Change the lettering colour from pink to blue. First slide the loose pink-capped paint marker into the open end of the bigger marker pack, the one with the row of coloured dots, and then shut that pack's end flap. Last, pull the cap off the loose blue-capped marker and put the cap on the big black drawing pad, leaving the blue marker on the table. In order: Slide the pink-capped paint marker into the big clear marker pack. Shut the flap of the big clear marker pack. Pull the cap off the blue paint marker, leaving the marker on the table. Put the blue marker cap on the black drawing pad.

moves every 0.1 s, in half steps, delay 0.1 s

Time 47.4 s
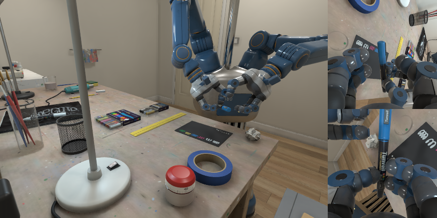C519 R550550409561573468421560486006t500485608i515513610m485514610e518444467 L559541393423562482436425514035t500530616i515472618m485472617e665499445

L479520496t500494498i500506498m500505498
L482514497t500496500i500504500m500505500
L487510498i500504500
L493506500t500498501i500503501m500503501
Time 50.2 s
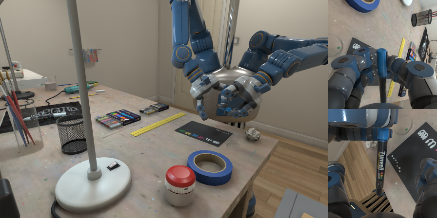C519 R550550409561573468421560486109t500433616i515565618m485565618e518444467 L553547391424562483435425514009t500516615i515485617m485484617e659502444

Rt500504500i500495500m500495500
Rt500505500i500495500m500495500
Ri500495500m500495500
Rt500504500i500495500m500495500 Lt500485490i500516490m500517489
Rt500504500i500495500m500495500
Rt500504500i500495500m500495500
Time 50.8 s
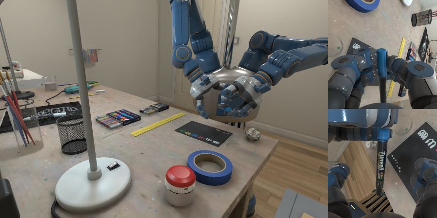C519 R550550409561573468421560486090t500442616i515555617m485555617e518444467 L553547391424562483435425514009t500517615i515485617m485484617e659502444

Rt500504500i500495500m500495500
Rt500504500i500495500m500495500
Rt500504500i500495500m500495500
Rt500504500i500495500m500495500
Rt500504500i500495500m500495500
Rt500504500i500495500m500495500
Rt500504500i500495500m500495500
Rt500504500i500495500m500495500
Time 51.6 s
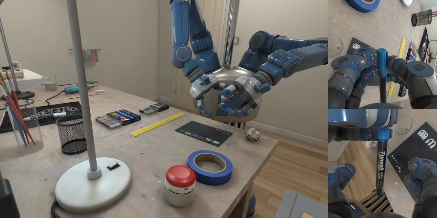C519 R550550409561573468421560486074t500449616i515545617m485546617e518444467 L553547391424562483435425514009t500517615i515485617m485484617e659502444

Rt500504500i500495500m500495500
Rt500504500i500495500m500495500
Rt500505500i500495500m500495500
Rt500505500i500495500m500495500
Rt500505500i500495500m500495500
Rt500505500i500495500m500495500
Rt500505500i500495500m500495500
Rt500505500i500495500m500495500
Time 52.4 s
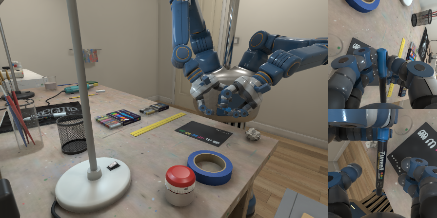C519 R550550409561573468421560486051t500460616i515534617m485534617e518444467 L553547391424562483435425514009t500517615i515485617m485484617e659502444

Rt500505500i500495500m500495500
Rt500506500i500495500m500495500
Rt500506500i500495500m500495500
Rt500506500i500495500m500495500
Rt500506500i500495500m500495500
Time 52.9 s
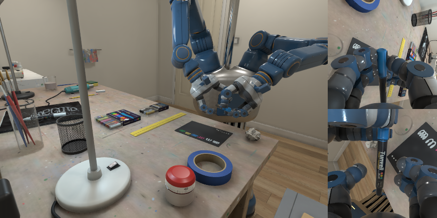C519 R550550409561573468421560486041t500466616i515529617m485530617e518444467 L553547391424562483435425514009t500517615i515485617m485484617e659502444

Rt500506500i500495500m500495500
Rt500506500i500495500m500495500
Rt500506500i500495500m500495500
Rt500506500i500494500m500495500 Lt500486491m499518488
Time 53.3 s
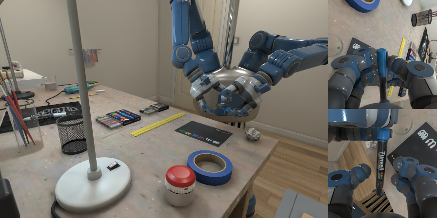C519 R550550409561573468421560486028t500473616i515524618m485524618e518444467 L553547391424562483435425514009t500517615i515485617m485484617e659502444

Rt500506500i500494500m500494500
Rt500506500i500494500m500494500
Rt500506500i500494500m500494500
Rt500506499i500494499m500494499
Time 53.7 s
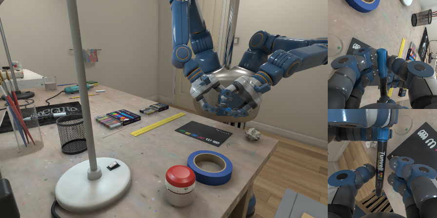C519 R550550409561573468421560486017t500479616i515518618m485519618e518444467 L553547391424562483435425514009t500517615i515485617m485485617e659502444

Rt500506499i500492502m500493501
Rt500501499i500493502m500493502
Rt500502499i500494501
Rt500509495i500492492m500493494
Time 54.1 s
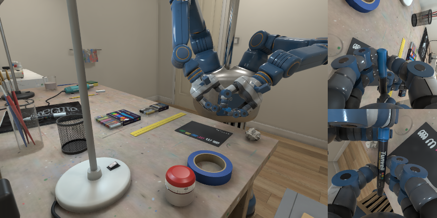C519 R550550409561573468421560486010t500481617i515514621m485514620e518444467 L553547391424562483435425514009t500517615i515485617m485485617e659502444

Rt500516490i500487488m500489489
Rt500521486i500484485m500486486
Rt500518487m500486488
Rt500517489m500484489
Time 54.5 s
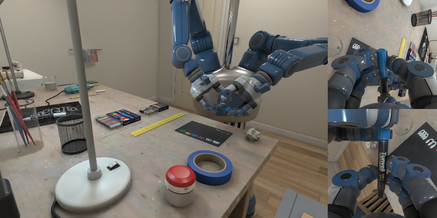C519 R550550409561572468421560486006t500485614i515514618m485514618e518444467 L553546391424562483436425514009t500517615i515485617m484485617e659502444

Rt500516490
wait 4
R500500500
hold
hold
hold
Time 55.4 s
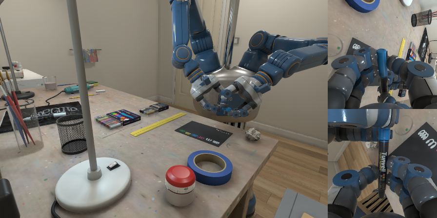C519 R550550409561572468421560486006t500485615i515514618m485514618e518444467 L553547391424562483436425514009t500517615i515485617m484485617e659502444

hold
R501498502
Rt500515490i500481486m500483488
Li501516489m501517488
hold
hold
hold
hold
hold
hold
hold
Rt500514491
hold
hold
R501500502
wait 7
Rt500514492i499480486m499482488
hold
hold
hold
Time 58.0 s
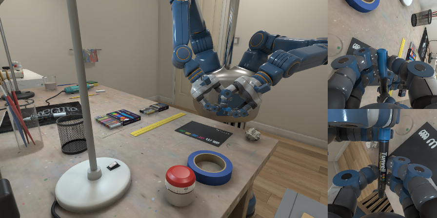C519 R550550409561572468421560486006t500485615i515514618m485514618e518444467 L553547391424562483436425514009t500517615i515485617m485485617e659502444

R502500499
hold
R501498502
hold
Lt500486492
hold
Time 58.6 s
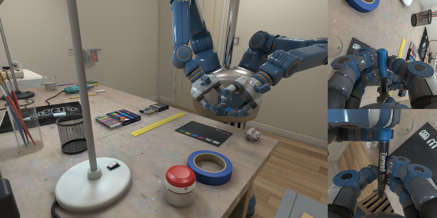C519 R550550409561572468421560486006t500485615i515514618m485514618e518444467 L553546391424562483436425514009t500517615i515485617m485485617e659502444

R500500500498498501500
R499500503 L499498498
R500500507500500500500t500513492i500479485m500482487 L500498496
R501502509 L500498493
R503502512 L500496488
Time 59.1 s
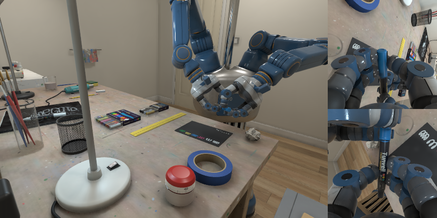C519 R550550409561572468421560485006t500485615i515515618m485514618e518444467 L553547391424562483436425514009t500517615i515485617m485485617e658503444

R501504518 L502494483
R499504522 L500496481
R498502520 L499496482
R500502519t500516490i499482487m499484489 L500496484
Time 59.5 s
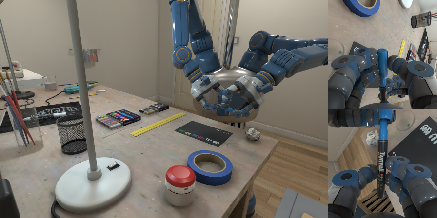C519 R550551412561572468422560485007t500483616i516512617m485513617e517444468 L554546388424562483435425514009t500518615i515486617m485486617e657503443

R500502512 L501498490
hold
L500498500
hold
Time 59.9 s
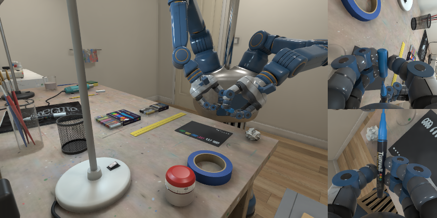C519 R550551415561572468421560485007t500483616i516512617m486512616e516443469 L554545386424562483435425514009t500518615i515486617m485486617e655504443

R499498503t500515491i498484489m499487491 L503496501t500486492i501514491m501515489
R496496505t500513493i498486491m498489493 L510490501t500489494i501512493m501513491
R490492506t500511494i498488492m498490494 L519482505499502498500t500491495i501510494m501512492
R477490500498496504500t500510495i498489493m498491495 L520486514495508487500t500492496i501509495m501510494
R463492489494490510500t500509495i499490493m499492495 L514498524487514475500i501508496
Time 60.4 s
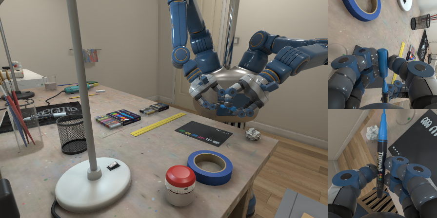C519 R549550415561572468421560485007t500482617i515512617m485512616e516443470 L556543386424563483435425514010t500518616i515486617m485486616e657503443

R447502469490482518500t500508496m499493496 L500514535483518464500t500493497m500509495
R436510450487476522500i499491494 L488528539480522458500i500507496m500508495
R430512441486474524500m499494497 L484534540480522458500
R429512439485474525500i498492495 L484534540481522456500t500493497i501506497m501507496
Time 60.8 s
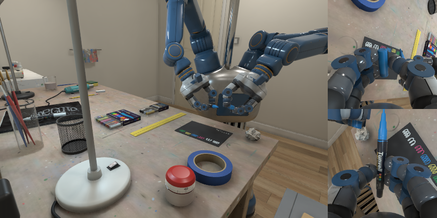C519 R536551407555578471417547468008t500482617i516512617m485512617e517446466 L556547394442580483421450535011t500519616i515486617m485486616e651490442

R428512440485474525500 L483532542481522456500
R428514440485476525500t500508496 L482532541479522457500
R426516437485474525500 L482534536485522458500
R425514435484472528500 L483536531490520459500
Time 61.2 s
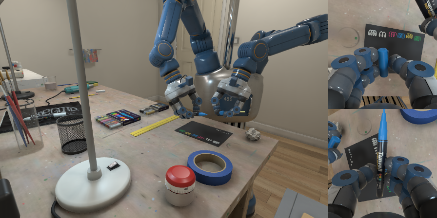C519 R520554394545585472419526448008t500482617i515512617m485513617e516455459 L552555403468592478417484554011t500519616i515486617m485486616e637483442

R426514437484474528500m499495497 L486542515505514465500
R430516441487476526500 L488542500517506474500
R448524452497482530500 L491540493523502480500
R466532462506488534500i498492495 L494536494520500486500m500506497
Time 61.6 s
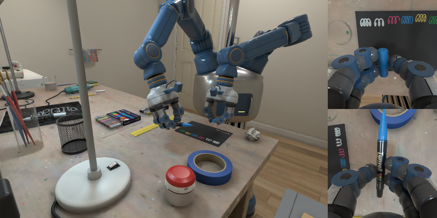C519 R506557382535589471427507432008t500482617i515512617m485513617e516465455 L549563405487598483421500561011t500519616i515486617m485486616e624486443

R482536473514496536500 L496526498511500491500
R493540483519502535500 L499518498
R500536488514502527500 L500512500
R501526495506502515500 L501508502500498500500
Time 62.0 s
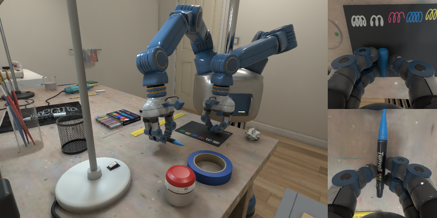C519 R500566376512598482431495428008t500482617i515512617m485513617e525477447 L548569404495600493421500561011t500519616i515486617m485486617e616494445

R500516500
R500510500 L498500501500500500500
hold
hold
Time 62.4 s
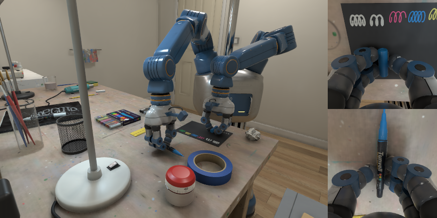C519 R501570375505599485430493429008t500482617i515512617m485513617e528481445 L548570404495600493420500561011t500519616i515486617m485486617e615494445

Ri498493496m498495497 L501498502
hold
hold
Lt500492496i500505497
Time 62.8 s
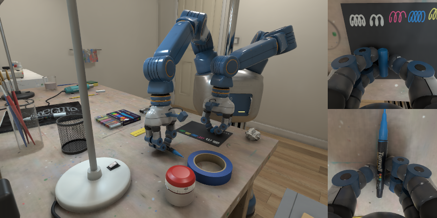C519 R501570375505599485430493429008t500482617i515513617m485513617e528481445 L548570404495600493420500561011t500519616i515486617m485486617e616494445

Rt500504498i499496498m499498499 Lt500496498i500503499m500503498
Rt500499500i500499500m501500500 Lt500501500i500501500m500501500
Ri500501500m500501500 Li500499500m500499500
Rt500499500i500502500m500502500 Lt500502500i500499500m500498500
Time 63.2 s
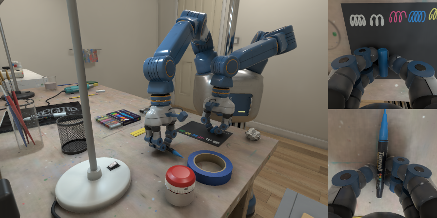C519 R501570375505599485430493429009t500481617i515513618m485513617e528481445 L548570404495600493420500561012t500520617i515485617m485485617e616494445

Rt500498500m500502500 Lt500502500i500498500m500498500
Rt500497500i500503500m500503500 Lt500503500i500497500m500497500
Rt500492499i500509500m500509500 Lt500508499i500490500m500491500
Rt500493499i500510500m500510500 Lt500506499m500491500
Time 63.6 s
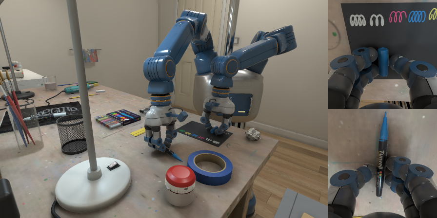C519 R501570375505599485430493429013t500479617i515515618m485515617e528481445 L548570404495600493420500561017t500522617i515483617m485483617e616494445

Rt500495499i500509500 Li500492500
hold
hold
Rt500501500 Lm500498500
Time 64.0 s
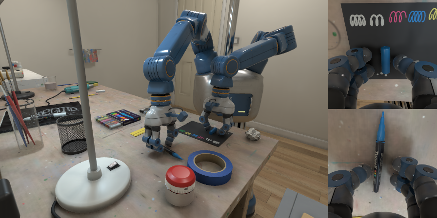C519 R501570375505599485430493429029t500472616i515524617m485524617e528481445 L548570404495600493420500561031t500528616i515475617m485475617e616494445

Rt500501500 Li500499500
hold
hold
hold
R499498503 L500496500
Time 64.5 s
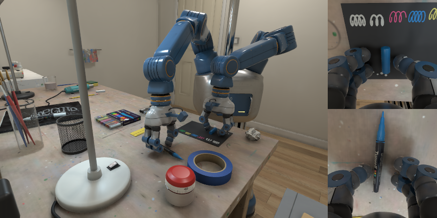C519 R501570375505599485430493429029t500473616i515526617m485525617e528481445 L548570404495600493420500561032t500528616i515474617m485473617e616494445

R499494503 L501492502
R502486503t500495500i500505500m500506501 L505480501t500506500i500494500m500494500
R503474505 L513466499498500501500
R508462509498506501500m500505500 L531456489494500506500
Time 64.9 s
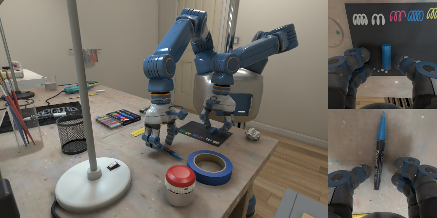C519 R501567375505599485430493429035t500470616i515528617m485528617e528478445 L550566404494600492420500561039t500532616i515470617m485470617e618491444

R515460517496514500500 L555454475487500510500
R520462523495522499500 L574456464482500513500
R525466527494526497500e528434516 L581456457481500516500
R528466528492528498500 L585456455481500516500e606472503
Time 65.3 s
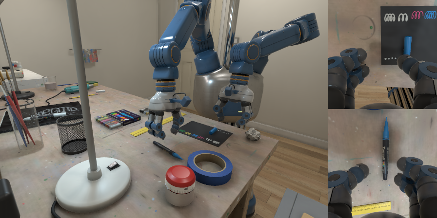C519 R505559380504598480420491440039t500468616i515530618m485530617e533464448 L564556396485597481420500561044t500534616i515468617m485468617e638482442

R528466528492528498500 L585458455480500514500
R524472525494524497500 L585458455480500514500
R516480519495518499500 L582456454480500517500
R509488511497512499500 L572464460483500515500
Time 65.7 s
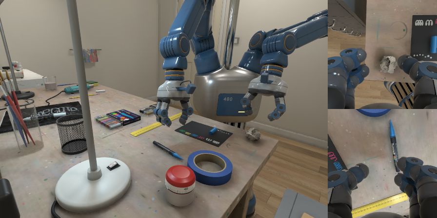C519 R510554384501597475411489455039t500468616i515530618m485531617e537454452 L581548387475592468420500561044t500534616i515468617m485467617e654478444

L554474470487500510500
L532484483491500505500
L512492493
hold
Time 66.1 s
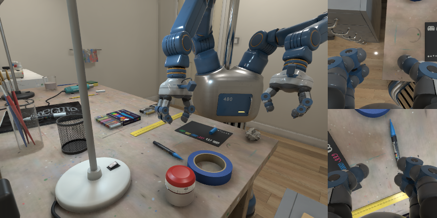C519 R511553385500597474410489458039t500468616i515530618m485531617e538452453 L591543382469587460421500561044t500534616i515468617m485467617e667475448

hold
L501500502
Rt500498501i500502501m500502501
Rt500488504i500512503m500511504
Rt500474504i500525504m500525504
Rt500466500i500535500m500534500
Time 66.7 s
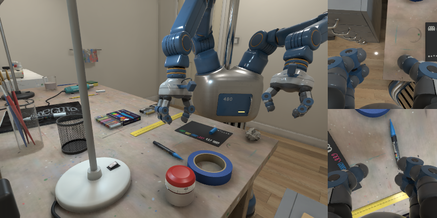C519 R511553385500597474410489458045t500466617i515533619m485533618e538452453 L591543382470587460421500561044t500534616i515468617m485467617e667475448

Rt500470496i500528497m500528497
Ri500520495m500519496
Rm500511497
Rt500496498
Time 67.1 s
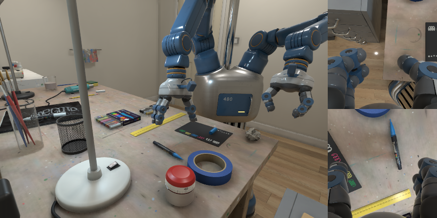C519 R511553385500597474410489458110t500432618i515565619m485564619e538452453 L591543382470587460421500561044t500534616i515468617m485467617e667475448

hold
R502500503500502500500t500504500i500495500m500495500
R508500505497506499500t500511500i500489500m500488500
R518500510495512499500t500512500i500488500
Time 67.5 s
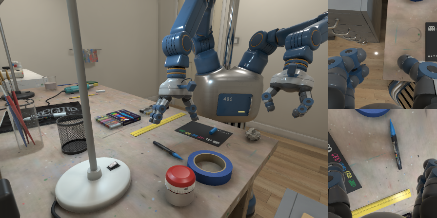C519 R511553386500597474409489459114t500431616i515567618m485567618e538451454 L591543382470587460421500561044t500534616i515468617m485467617e667475448

R529502518495518499500t500510499i500490499m500491499
R533504520495524499500t500510499i500490499m500491499
R536504521492526498500t500511499i500489499m500490499
R536504521492526498500t500511499i500488498m500489499
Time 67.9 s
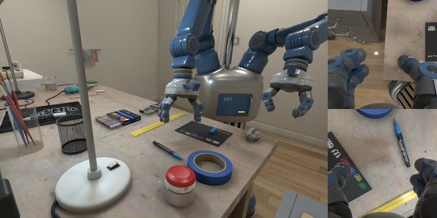C519 R516554389498595470405489471090t500443616i515555617m485556618e542448455 L591543382470587460421500561044t500534616i515468617m485467617e667475448

R537506523492526498500t500512496i500487496m500488497
R537506523492526498500t500513493i500487493m500488494
R537504523494526497500t500513493i500488494m500487493
R537504523494526497500t500503499i500499500m500499500
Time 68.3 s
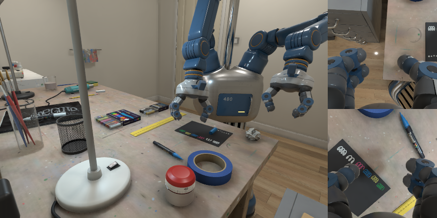C519 R525555394492593465401489494058t500459612i515539612m485541614e549443458 L591543382470587460421500561044t500534616i515468617m485467617e667475448

R536504521493526500500t500503499i500498499m500497499
R534504522493526500500t500503498i500497498m500496497
R534506522494524497500m500496497
R534506522494524497500t500503498m500496497
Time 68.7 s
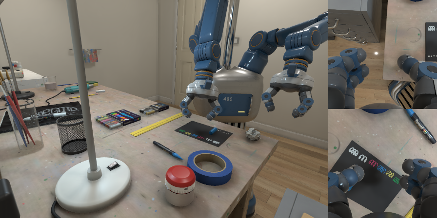C519 R532556398486592462401490513051t500463610i515536611m485537612e554442459 L591543382470587460421500561044t500534616i515468617m485467617e667475448

R536504521492524498500t500500499i500499500m500499500
R537504520492526498500t500504498i500497499m500497498
R536504521492526498500t500501500i500499500m500499500
R535506524493526500500m500499500
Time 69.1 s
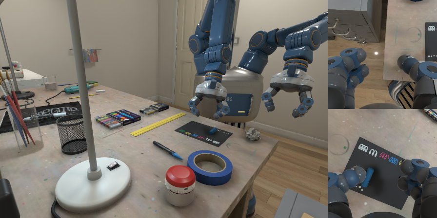C519 R540557402481590460405494532045t500465608i515533609m485534610e560441460 L591543382470587460421500561044t500534616i515468617m485467617e667475448

R537506523495526499500
R536504521494526497500
R534504522492524498500
R527504519493520500500
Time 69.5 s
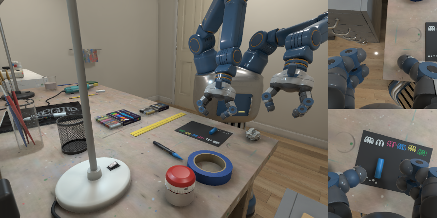C519 R548558407474588460414497550044t500466608i515532609m485533609e569441462 L591543382470587460421500561044t500534616i515468617m485467617e667475448

R522504513497514499500
R513502506499508498500
R504500502
hold
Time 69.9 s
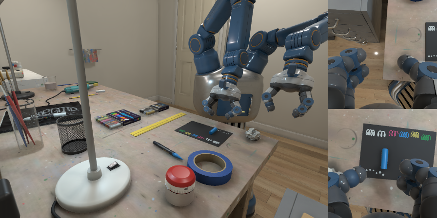C519 R553559410470587460420500560044t500466608i515533609m485533609e575441463 L591543382470587460421500561044t500534616i515468617m485467617e667475448

hold
hold
R496506498506502499500t500505500i500495500m500495500e512508497
R491514493512502497500e506514490
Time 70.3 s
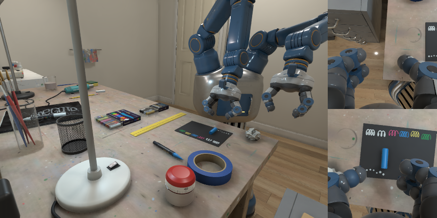C519 R552560410470588462421499561043t500467608i515532609m485532610e575442463 L591543382470587460421500561044t500534616i515468617m485467617e667475448

R491522489519500496500t500505500i500495500m500495500e450512474 L500500500
R487526489525502495500t500505500i500495500m500495500
R480528489531504493500t500501500i500499500m500499500
R482528490528502493500t500501500m500499500
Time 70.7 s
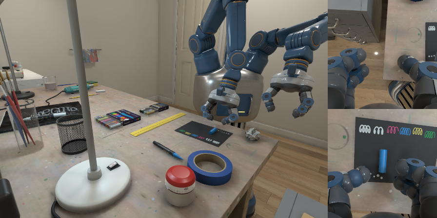C519 R550565407472593476422493562032t500472608i515527609m485527610e564445457 L591543382470587460421500561044t500534616i515468617m485467617e667475448

R489528490519500493500t500501500i500499500m500499500
R494526494510500497500t500503499i500498499m500498499
R496522498t500503500i500497500m500496500
R497516499t500505500i500495500m500495500
